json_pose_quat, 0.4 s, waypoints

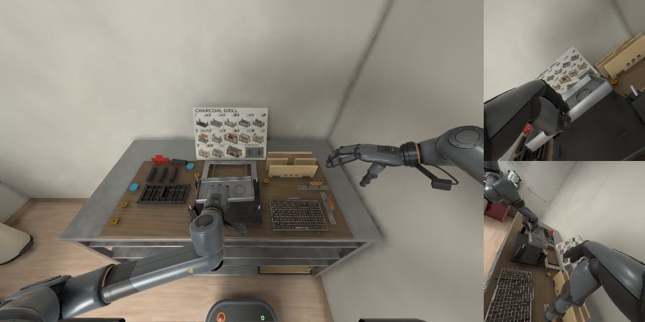R 469 -334 302, 15 26 -95, 48 82 30, 96, tips 17 -13 122, 29 106 123, 6 107 125, -18 107 121. L 457 64 161, 40 -1 -91, -91 2 -40, 0, tips 17 -40 122, 24 -54 125, 6 -53 123, -14 -43 56. Base. Head 0 45. Camera 132 0 693, 71 0 -71, 0 -100 0
{"right": {"position": [0.469, -0.334, 0.302], "rotation": [0.037, 0.258, 0.954, 0.148], "gripper": 0.096, "thumb": [0.017, -0.013, 0.122], "index": [0.029, 0.106, 0.123], "middle": [0.006, 0.107, 0.125], "ring": [-0.018, 0.107, 0.121]}, "left": {"position": [0.457, 0.064, 0.161], "rotation": [0.145, -0.686, 0.697, -0.147], "gripper": 0.000, "thumb": [0.017, -0.040, 0.122], "index": [0.024, -0.054, 0.125], "middle": [0.006, -0.053, 0.123], "ring": [-0.014, -0.043, 0.056]}, "base": [0.000, 0.000, 0.000], "head": [0.001, 0.787]}

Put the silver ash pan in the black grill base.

{"right": {"position": [0.468, -0.334, 0.303]}, "left": {"position": [0.454, 0.066, 0.111], "rotation": [0.155, -0.667, 0.711, -0.163], "thumb": [0.022, -0.069, 0.108], "index": [0.022, -0.034, 0.115], "middle": [0.006, -0.036, 0.112]}, "head": [0.002, 0.789]}
